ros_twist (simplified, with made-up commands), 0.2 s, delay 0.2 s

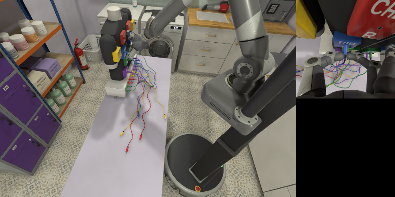R 689 264 307, 53 35 -77, 71 -68 17, 4, tips 0 -16 157, 30 117 163, 0 12 160, -30 112 166. Base. Camera -99 689 887, 51 -39 -76, -58 -81 3

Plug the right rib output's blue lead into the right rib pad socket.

twist: {linear: {x: 0.000, y: 0.000, z: 0.000}, angular: {x: 0.00, y: 0.00, z: 0.00}}
gripper: {position: 0.000}
thumb: {thumb_x: 0.000, thumb_y: 0.007, thumb_z: -0.002}
index: {index_x: 0.000, index_y: -0.012, index_z: 0.006}
middle: {middle_x: 0.000, middle_y: -0.005, middle_z: -0.003}
ring: {ring_x: 0.000, ring_y: -0.008, ring_z: 0.004}
cmd_vel: {linear: {x: 0.000, y: 0.000}, angular: {z: 0.00}}
